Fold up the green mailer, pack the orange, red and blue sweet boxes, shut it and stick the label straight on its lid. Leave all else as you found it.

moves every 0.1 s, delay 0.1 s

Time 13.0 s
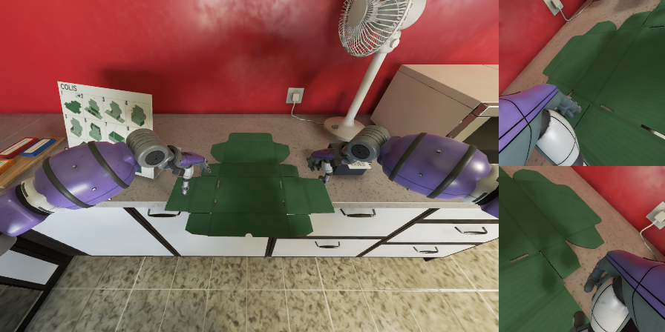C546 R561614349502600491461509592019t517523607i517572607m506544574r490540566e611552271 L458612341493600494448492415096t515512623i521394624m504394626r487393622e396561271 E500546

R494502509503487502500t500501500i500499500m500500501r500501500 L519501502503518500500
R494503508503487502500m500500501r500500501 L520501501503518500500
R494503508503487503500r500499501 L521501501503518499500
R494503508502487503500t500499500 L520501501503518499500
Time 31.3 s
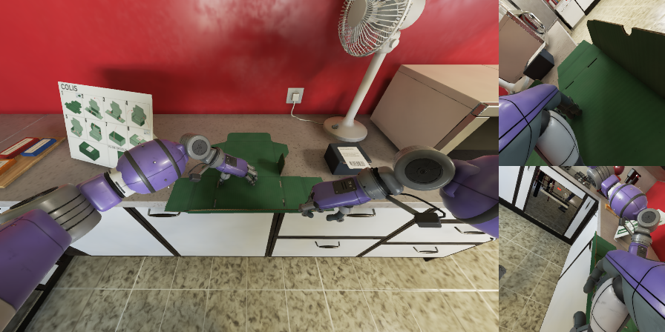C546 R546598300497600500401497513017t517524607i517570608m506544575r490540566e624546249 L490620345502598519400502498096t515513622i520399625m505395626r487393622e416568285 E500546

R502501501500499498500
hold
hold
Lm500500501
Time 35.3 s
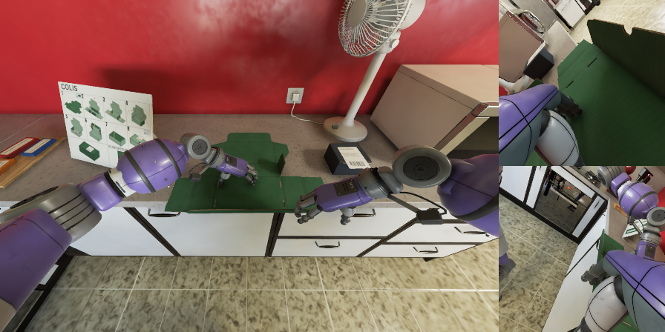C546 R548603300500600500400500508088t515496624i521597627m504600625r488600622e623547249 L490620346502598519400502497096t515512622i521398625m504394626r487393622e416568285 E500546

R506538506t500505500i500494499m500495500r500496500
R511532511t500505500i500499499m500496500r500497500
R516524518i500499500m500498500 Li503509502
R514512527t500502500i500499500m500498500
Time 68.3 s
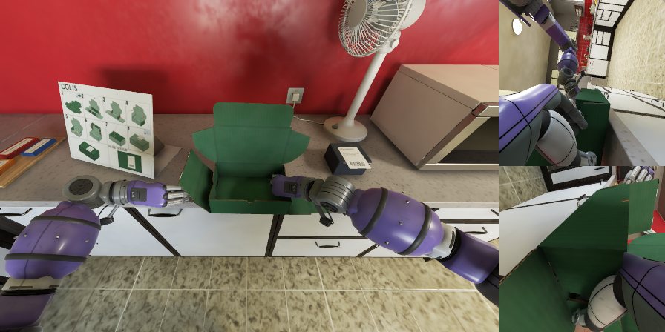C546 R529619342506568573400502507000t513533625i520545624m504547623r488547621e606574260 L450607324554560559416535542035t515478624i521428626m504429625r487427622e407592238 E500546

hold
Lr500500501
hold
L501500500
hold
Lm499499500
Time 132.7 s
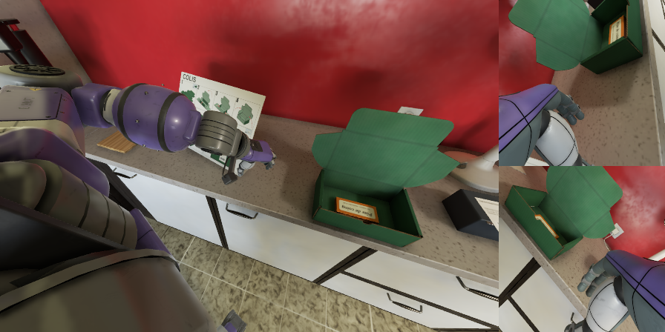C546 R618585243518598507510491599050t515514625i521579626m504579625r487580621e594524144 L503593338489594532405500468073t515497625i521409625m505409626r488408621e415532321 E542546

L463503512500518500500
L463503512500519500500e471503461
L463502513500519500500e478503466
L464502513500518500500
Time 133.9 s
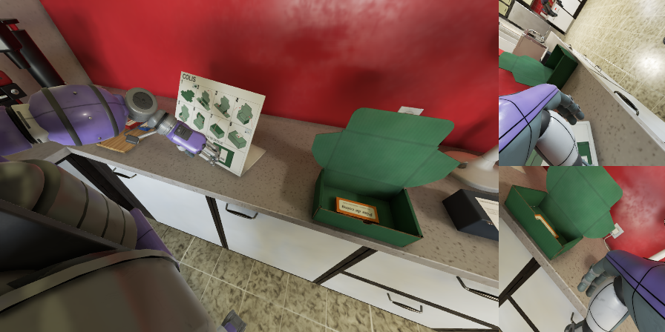C546 R618585243518598507510491599050t515514625i521579626m504579625r487580621e594523144 L461596352514594531409500540073t515497625i521409625m505409626r488408621e392535292 E542546

L500500500
hold
hold
B499502500
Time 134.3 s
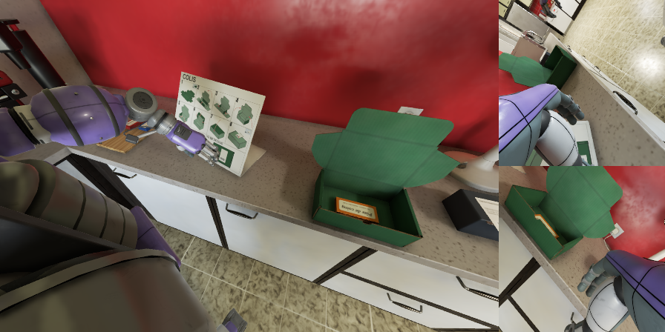C546 R618585243518598507510491599050t515514625i521579626m504579625r487580621e594524144 L461596352514594531409500540073t515497625i521409625m505409626r488408621e392536292 E542546

B498504500
B498506500
B497509500
B495512500
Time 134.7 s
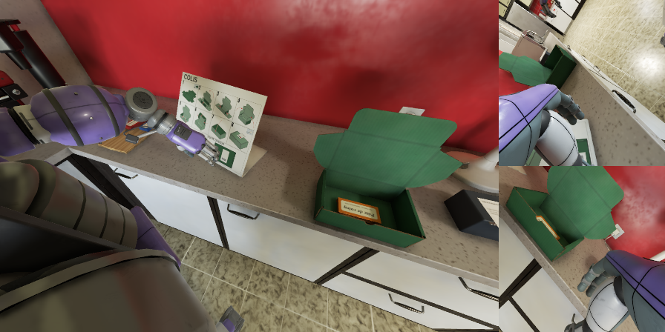C546 R618585243518598507510491599050t515514625i521579626m504579625r487580621e594524145 L461596352514594531409500540073t515497625i521409625m505409626r488408621e392536292 E542546

B494515500
B493517500
B492519500
B491522500
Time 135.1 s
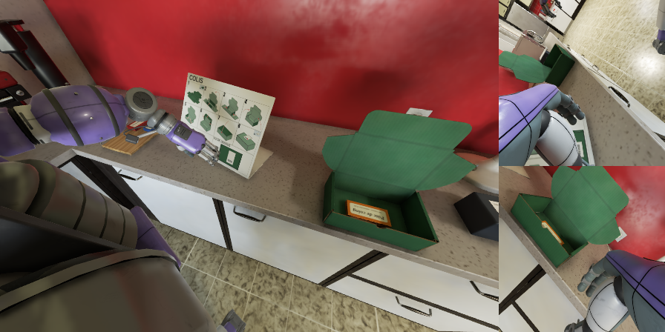C546 R618585243518598507510491599050t515514625i521579626m504579625r487580621e595524144 L461596352514594531409500540073t515497625i521409625m505409626r488408621e393536291 E542546

B490525500
B490526500
B489528500
B488530499
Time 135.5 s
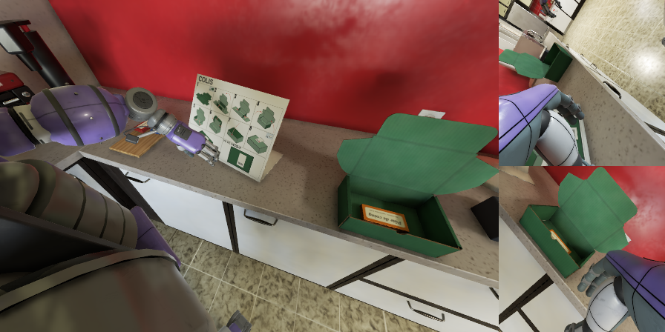C546 R618585243518598507510491599050t515514625i521579626m504579625r487580621e594524144 L461596352514594531409500540073t515497625i521409625m505409626r488408621e392536292 E542546

B487532499
B486534500
B486534500
B486535500
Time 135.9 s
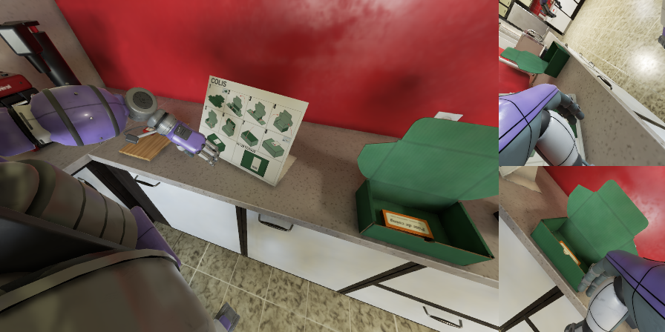C546 R618585243518598507510491599050t515514625i521579626m504579625r487580621e594524144 L461596352514594531409500540073t515497625i521409625m505409626r488408621e392536292 E542546

B485537500
B485538500
B484539500
B484539500
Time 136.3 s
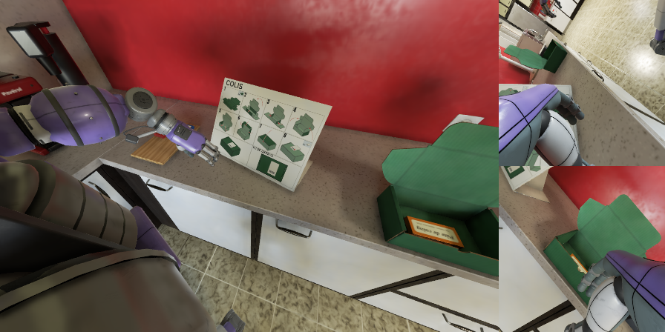C546 R618585243518598507510491599050t515514625i521579626m504579625r487580621e594524144 L461596352514594531409500540073t515497625i521409625m505409626r488408621e392536292 E542546

B484540500
B484539499
B484540499
B484539500
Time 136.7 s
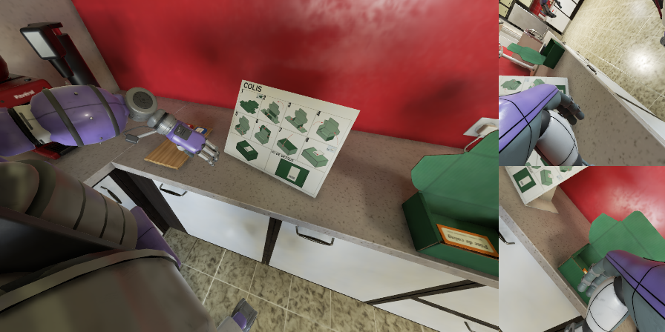C546 R618585243518598507510491599050t515514625i521579626m504579625r487580621e596524144 L461596352514594531409500540073t515497625i521409625m505409626r488408621e394536291 E542546

B484539500
B485538500
B485538500
B485537500
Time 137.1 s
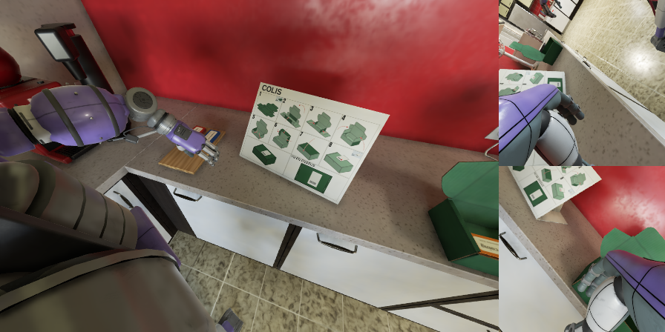C546 R618585243518598507510491599050t515514625i521579626m504579625r487580621e596524144 L461596352514594531409500540073t515497625i521409625m505409626r488408621e394536291 E542546

B485536500
B486535500
B487533500
B487532500
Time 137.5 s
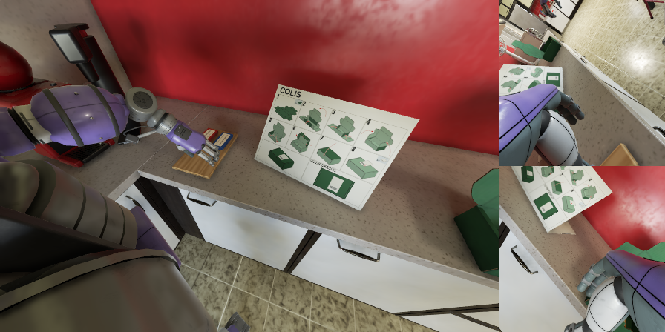C546 R618585243518598507510491599050t515514625i521579626m504579625r487580621e596524144 L461596352514594531409500540073t515497625i521409625m505409626r488408621e394536291 E542546

B488529500
B489528499
B490526499
B490524500
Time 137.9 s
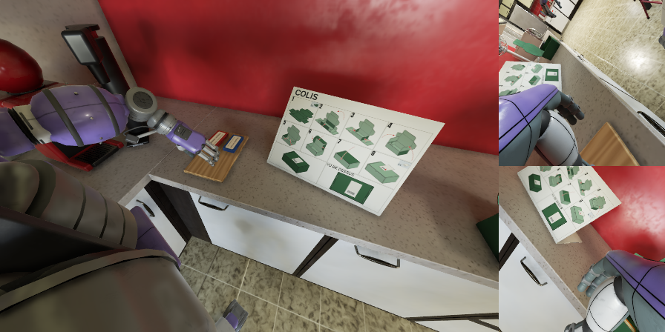C546 R618585243518598507510491599050t515514625i521579626m504579625r487580621e596524144 L461596352514594531409500540073t515497625i521409625m505409626r488408621e394536291 E542546

B491521500
B492518500
B494516500
B495514500
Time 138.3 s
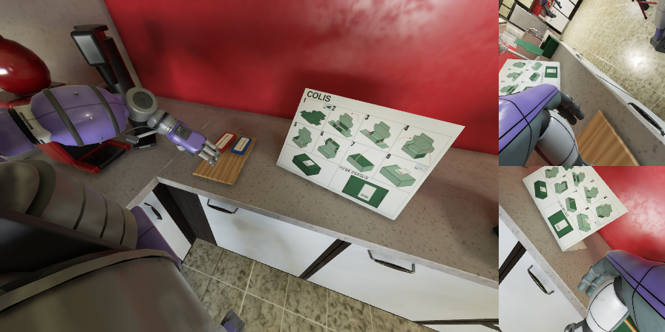C546 R618585243518598507510491599050t515514625i521579626m504579625r487580621e595524144 L461596352514594531409500540073t515497625i521409625m505409626r488408621e393536291 E542546

B496512500
B496508500
B497506500
hold
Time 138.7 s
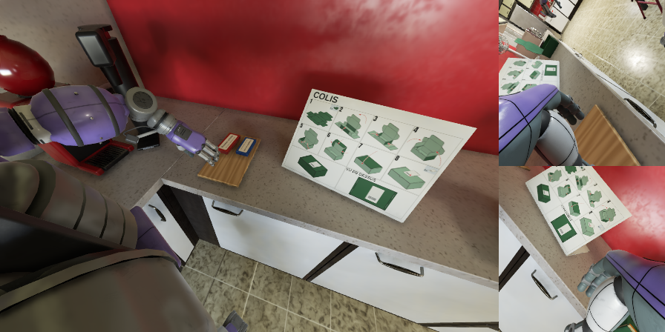C546 R618585243518598507510491599050t515514625i521579626m504579625r487580621e595524144 L461596352514594531409500540073t515497625i521409625m505409626r488408621e393536291 E542546

hold
hold
hold
hold
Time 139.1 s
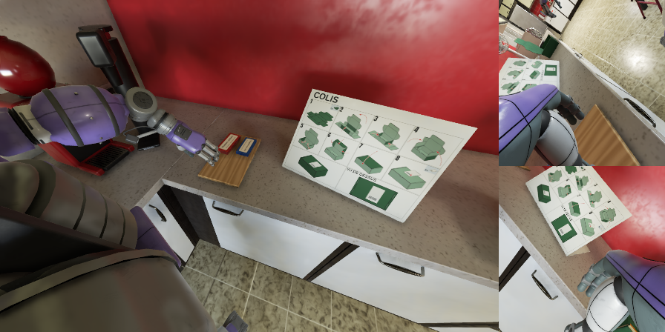C546 R618585243518598507510491599050t515514625i521579626m504579625r487580621e594524144 L461596352514594531409500540073t515497625i521409625m505409626r488408621e392536292 E542546

hold
hold
hold
L503502508
L505503517
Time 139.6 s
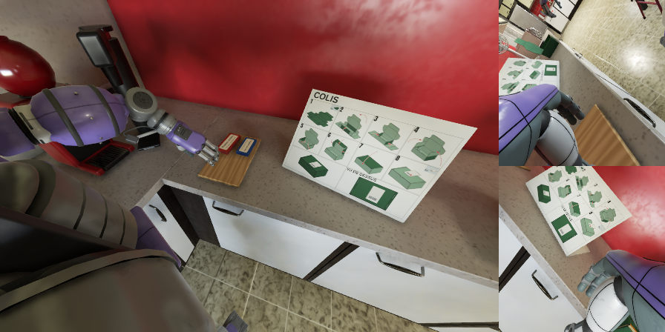C546 R618585243518598507510491599050t515514625i521579626m504579625r487580621e594524145 L461596353514594531409500540073t515497625i521409625m505409626r488408621e393536293 E542546

L509505528
L512507535
L513508540
L513509542
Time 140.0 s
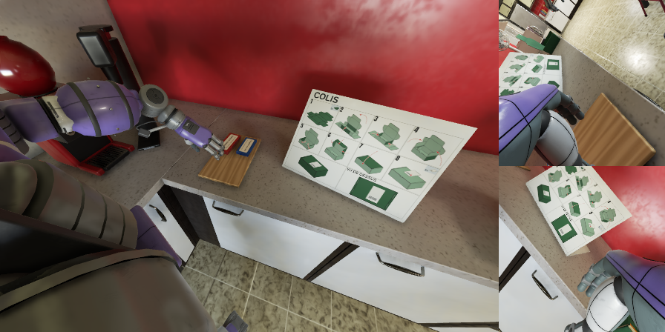C546 R618585243518598507510491599050t515514625i521579626m504579625r487580621e594524144 L464598363514594531409500541073t515497625i521409625m505409626r488408621e398535302 E542546

L514509542
L514509542
L514509541
L513510538
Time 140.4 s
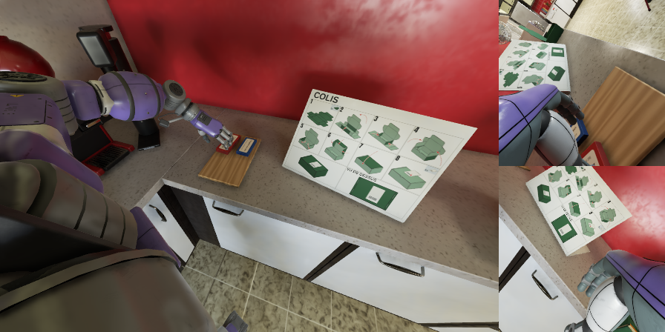C546 R618585243518598507510491599050t515514625i521579626m504579625r487580621e594524144 L471602384514594530409501541073t515497625i521409625m505409626r488408621e416532322 E542546

L511508529
L507505519
L503503511
hold
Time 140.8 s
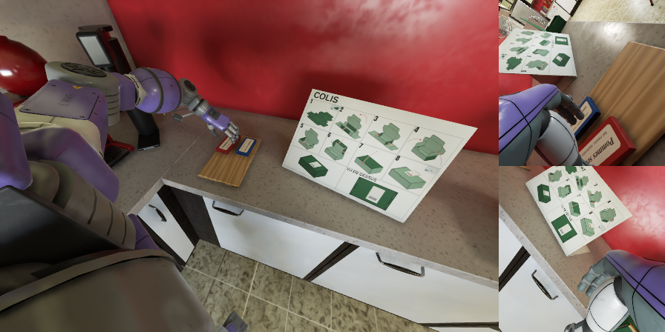C546 R618585243518598507510491599050t515514625i521579626m504579625r487580621e594524144 L475605395514594531409501541073t515497625i521409625m505409626r488408621e426533329 E542546

L500500500
hold
L500501500
L499507500500501500500
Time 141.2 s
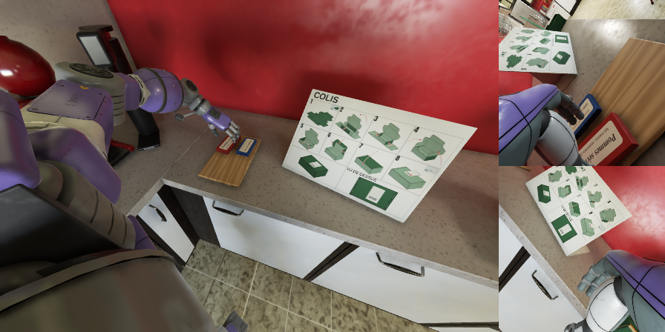C546 R618585243518598507510491599050t515514625i521579626m504579625r487580621e594524144 L475606396514594531409500540073t515497625i521409625m505409626r488408621e427534329 E542546

L499514499e502510500
L499519499e503514500
L499520500e504514500
L500517500
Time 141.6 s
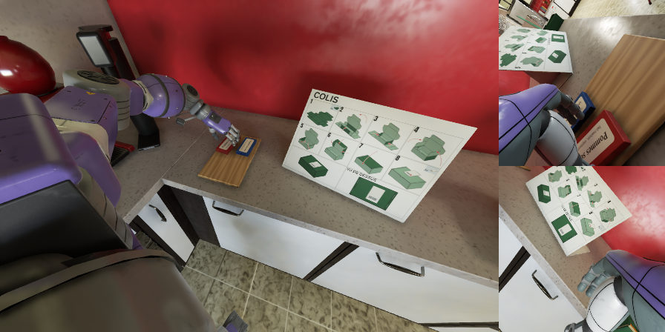C546 R619585243518598507510491599050t515514625i521579626m504579625r487580621e594524145 L475612396514594531409500541073t515497625i521409625m505409626r488408621e429539330 E542546

L500515500
L500508500
hold
hold
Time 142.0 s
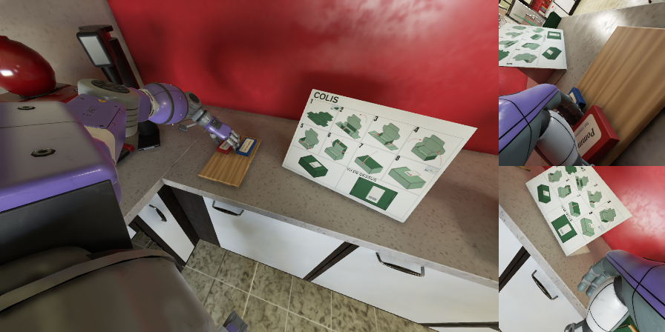C546 R618585243518598507510491599050t515514625i521579626m504579625r487580621e594524145 L475617396515594531409501541073t515497625i520409625m505409626r488408621e430541330 E542546

hold
L501502499t500495500i501506500m499505500r500506500
L502502499t500490500i501512500m499511500r500512500
Lt500489500i501513500m500512500r500512500
Lt500490500i500512500m500507500r500505500
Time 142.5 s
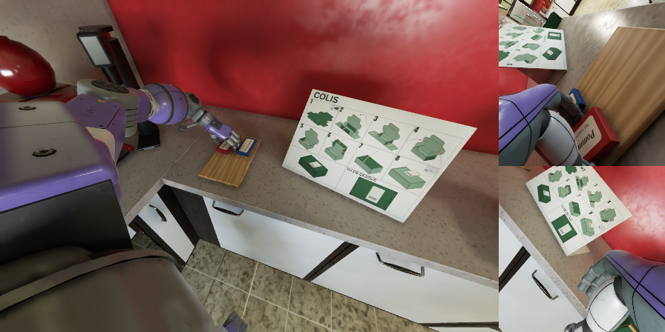C546 R618585243518598507510491599050t515514625i521579626m504579625r487580621e594524145 L476616395515594531409501541060t515491625i521414625m504417626r488417621e430541330 E542546

Lt500502500i500505500m500500499r500505500
L498501500i500501500m500500499e498503499
L498492500t500495499i501503500m500503499e494499498
L499480500t500486499i501507500m500505500e490492496
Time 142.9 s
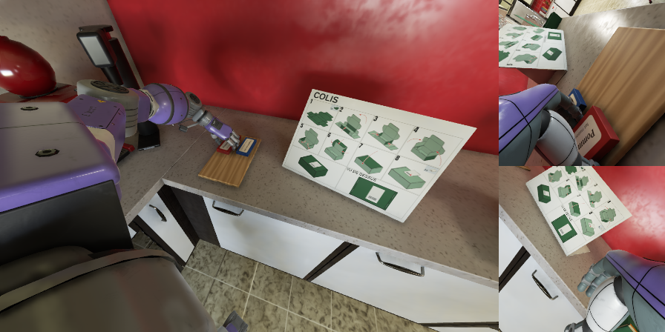C546 R618586243518598507510491599050t515514625i521579626m504579625r487580621e594524145 L475616395515594531409501541057t515491625i520418625m504418625r488423621e429541330 E542546

L504467496500498501500t501482498i500510499m500507499
L509461489500495500500
L518469477500489500500t501483498i499511499m500509499r500502500
L525482467500484500500
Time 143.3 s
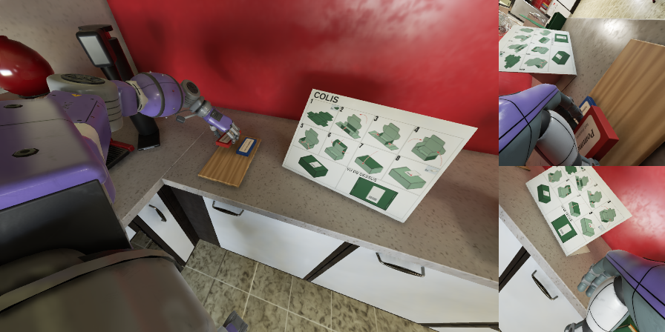C546 R618585243518598507510491599050t515514625i521579626m504579625r487580621e594524144 L477604393513594531407500538053t515487624i521420625m504419625r488424621e422536327 E542546

L530488461500482500500i500511499
L532490459500482500500
L532490460500482499500
L531491461499482499500
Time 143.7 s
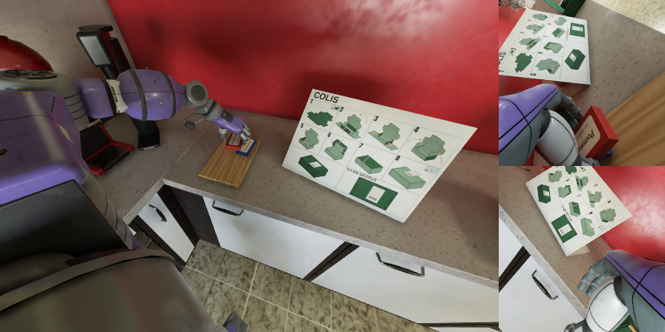C546 R618585243518598507510491599050t515514625i521579626m504579625r487580621e594524144 L489598378503594534401498513052t516488625i521420625m503420626r488426621e412533319 E542546

L532493462499483499500
L533493464499483499500
L535494465500482500500
L537495465500481500500
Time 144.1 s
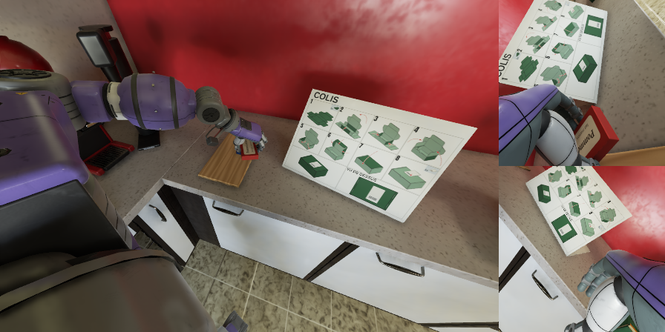C546 R618585243518598507510491599050t515514625i521579626m504579625r487580621e594524144 L504594359494594533401499484052t516488625i521420625m504420626r488426621e415533321 E542546

L540495467500480499500e542503527
L541496468500480499500
L543497469501481500500
L544499470500481500500
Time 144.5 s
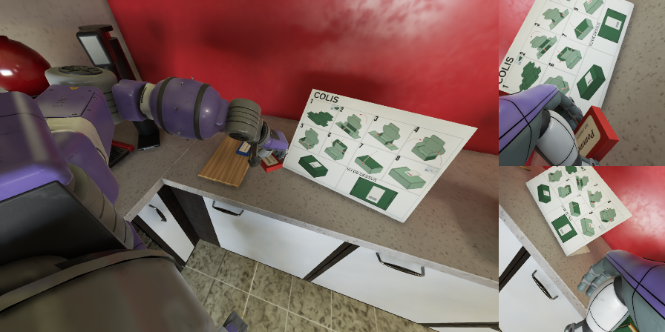C546 R618585243518598507510491599050t515514625i521579626m504579625r487580621e594524144 L519592347486594531409500460052t516488625i521420625m504420626r488426621e429534330 E542546

L544500470500481500500
L544500470500481500500e580504509
L544500470500482500500e580500500
L544498471500482500500e576503491
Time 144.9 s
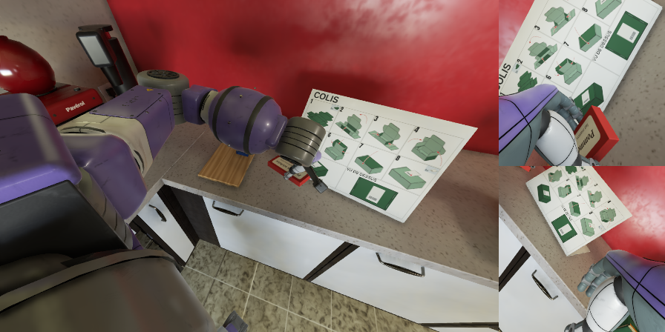C546 R618585243518598507510491599050t515514625i521579626m504579625r487580621e594524144 L538592333478594526424500435052t516488625i521420625m504420626r488426621e462538338 E542546

L544499470500481500500e574503483
L543500470500482500500e571492477
L542499471500483500500e566481473
L541499472500483500500e561477467
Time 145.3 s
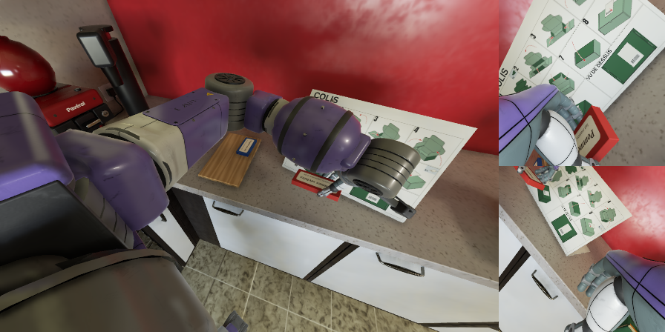C546 R618586243518598507510491599050t515514625i521579626m504579625r487580621e594524145 L557592320472594518445500416052t516488625i521420625m504420626r488426621e494537332 E542546

L533499477500486500500e547481469
L525498483500490499500e533486474
L513500491500494500500e518494485
L505499497t500482498m501508498
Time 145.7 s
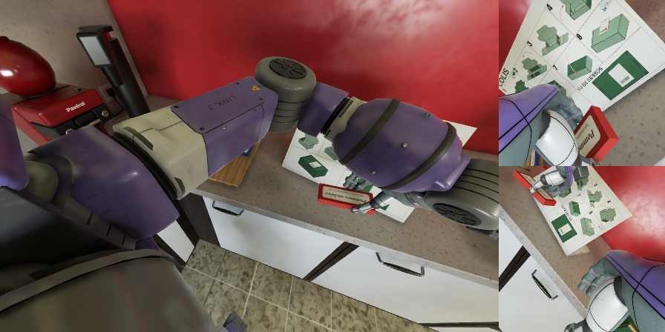C546 R618585243518598507510491599050t515514625i521579626m504579625r487580621e594524145 L572592310468594512466500406052t516488625i521420625m504420626r488426621e516529318 E542546

hold
hold
hold
B500499500
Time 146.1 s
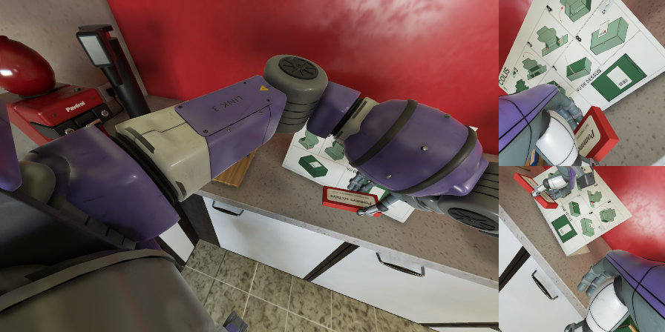C546 R618585243518598507510491599050t515514625i521579626m504579625r487580621e594524144 L573591309468594511466500406052t515488625i521420625m504420626r488426621e517529318 E542546

B501497500
B503494500
B504491500
B505488500
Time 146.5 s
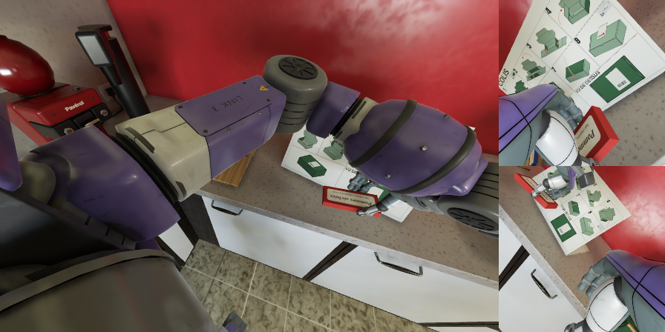C546 R618585243518598507510491599050t515514625i521579626m504579625r487580621e594524144 L573591309468594511466500406052t515488625i521420625m504420626r488426621e516529318 E542546

B506485500
B507483500
B509480500
B510478500
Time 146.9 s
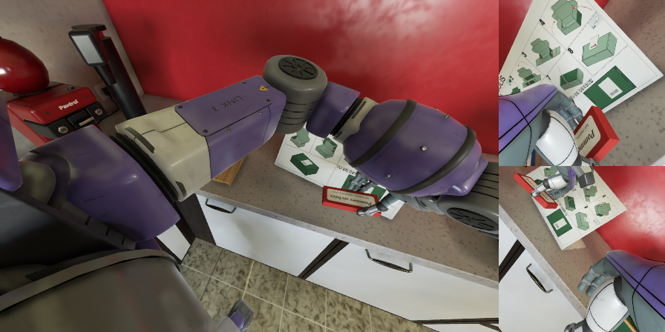C546 R618585243518598507510491599050t515514625i521579626m504579625r487580621e593524145 L573591309468594511466500406052t515488625i521420625m504420626r488426621e516529318 E542546

L501500500 B510475500
B511473501
B512471501
B513469500
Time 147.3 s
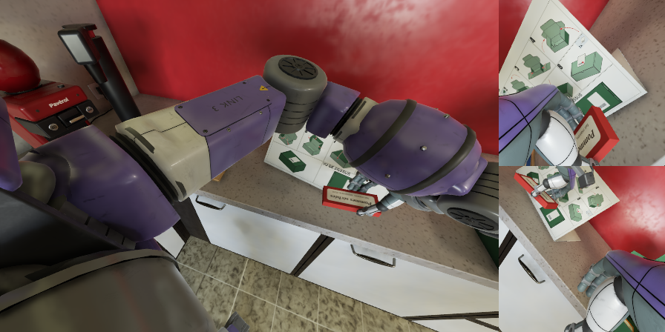C546 R618585243518598507510491599050t515514625i521579626m504579625r487580621e592524145 L573591309468594511466500406052t515488625i521420625m504420626r488426621e515529318 E542546

B514468500
B514467500
B514465500
B515464500
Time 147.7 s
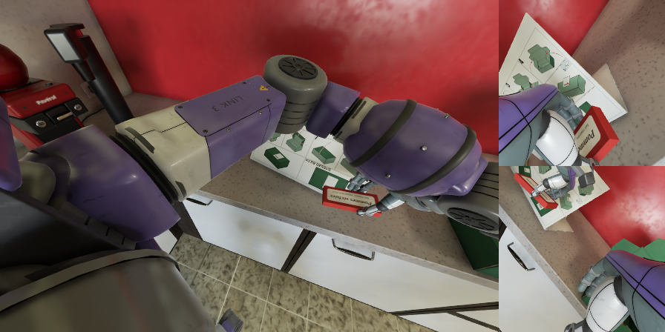C546 R618585243518598507510491599050t515514625i521579626m504579625r487580621e594524144 L573591309468594511466500406052t515488625i521420625m504420626r488426621e517529318 E542546

B516463500
B516461500
B516461501
B516461501
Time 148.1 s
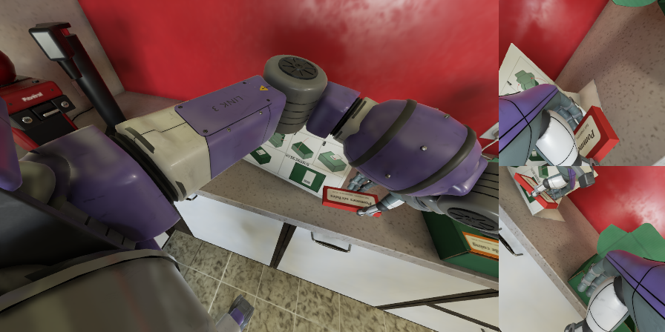C546 R618585243518598507510491599050t515514625i521579626m504579625r487580621e592524145 L573591309468594511466500406052t515488625i521420625m504420626r488426621e514529318 E542546

B517461500
B517461500
B516461500
B516461500
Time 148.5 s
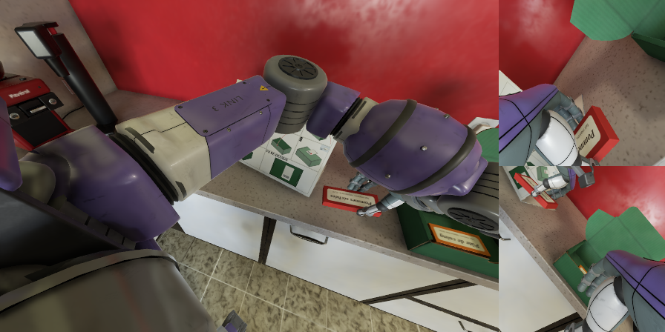C546 R618585243518598507510491599050t515514625i521579626m504579625r487580621e594524144 L573592309468594511466500406052t515488625i521420625m504420626r488426621e516529318 E542546

B516462500
B516462500
B515464501
B515464501
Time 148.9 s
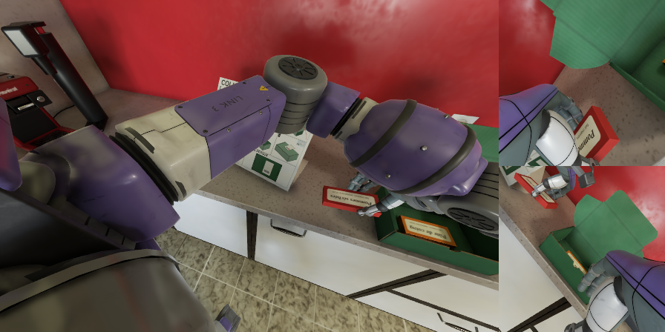C546 R618585243518598507510491599050t515514625i521579626m504579625r487580621e594524144 L573591309468594511466500406052t515488625i521420625m504420626r488426621e516529318 E542546

B515465500
B514466500
B513468500
B512471500
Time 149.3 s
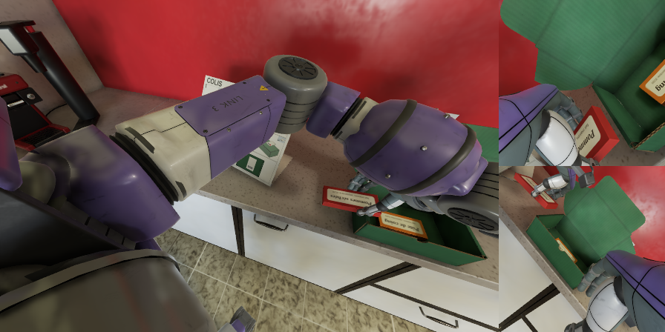C546 R618585243518598507510491599050t515514625i521579626m504579625r487580621e594524145 L572592309468594511466500406052t515488625i521420625m504420626r488426621e516529318 E542546

B512473500
B511474500
B510477500
B509479500
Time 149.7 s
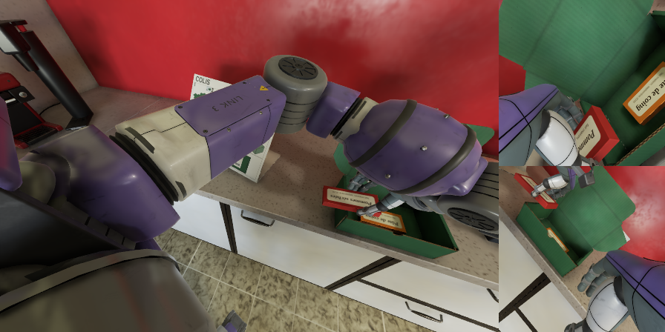C546 R618585243518598507510491599050t515514625i521579626m504579625r487580621e594524144 L573591309468594511466500406052t515488625i521420625m504420626r488426621e516529318 E542546

B508482500
B506484500
B505487500
B504490501
